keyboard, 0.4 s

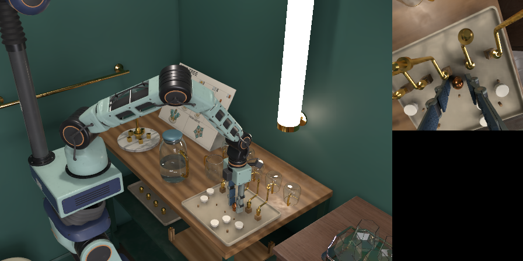R 128 1059 1269, -1 100 0, 48 0 -88, 38. Base. Camera 1894, -1 51 86, 100 2 0

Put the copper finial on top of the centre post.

> x24
